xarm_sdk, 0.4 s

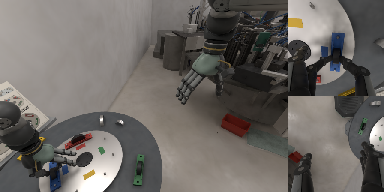R 483 -282 341, 0 0 -100, 0 100 0, 126, tips 0 -75 145, 23 74 147, 0 74 147, -23 74 147. L 471 305 50, 2 -3 -100, -41 91 -4, 14, tips 0 17 144, 23 -79 145, 0 -15 146, -23 -89 140. Base. Camera 142 -15 584, 82 -15 -55, -18 -98 0
right.set_servo_cartesian([483.3, -282.2, 341.2, 179.9, 0.0, -180.0])
right.set_gripper_position(850)
right.move_thumb(0.0, -75.3, 145.1)
right.move_index(23.0, 73.6, 146.7)
right.move_middle(0.0, 73.6, 146.7)
right.move_ring(-23.0, 73.6, 146.7)
left.set_servo_cartesian([471.1, 304.8, 49.8, -178.0, 0.3, -155.7])
left.set_gripper_position(91)
left.move_thumb(0.0, 16.7, 144.1)
left.move_index(23.0, -78.9, 145.0)
left.move_middle(0.0, -14.5, 146.2)
left.move_ring(-23.0, -89.1, 140.0)
base.move(0.0, 0.0, 0.0)

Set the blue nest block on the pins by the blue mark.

right.set_servo_cartesian([482.8, -282.3, 341.7, 179.9, 0.0, -180.0])
left.set_servo_cartesian([507.4, 342.2, 81.2, -178.6, 0.8, -166.2])
left.set_gripper_position(125)
left.move_thumb(0.0, 19.5, 143.9)
left.move_index(23.0, -84.8, 142.0)
left.move_middle(0.0, -17.8, 145.8)
left.move_ring(-23.0, -92.5, 137.6)
